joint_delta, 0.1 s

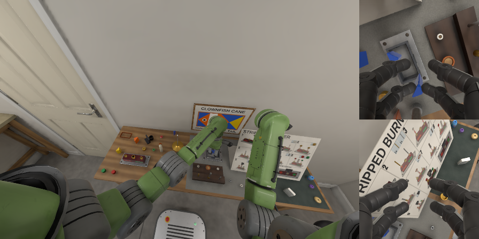R joints 12 -36 96 63 108 129 -92, 466 -385 300, 20 -46 -86, -92 -40 1, 28, tips 18 -23 147, 18 22 146, -18 23 146, -18 -23 146. L joints -37 23 42 30 47 -114 53, 495 -169 120, -8 -15 -99, -92 39 1, 23, tips 18 19 147, 18 -20 147, -18 -11 145, -18 11 144. Torso joints 836. Base. Camera 113 7 831, 66 8 -75, 13 -99 0

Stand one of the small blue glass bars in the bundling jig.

R500498501502500501499501t500499500i500500500m500500500r500500500 L507534439491468560456501t500501500i500500500m500506498r500494498
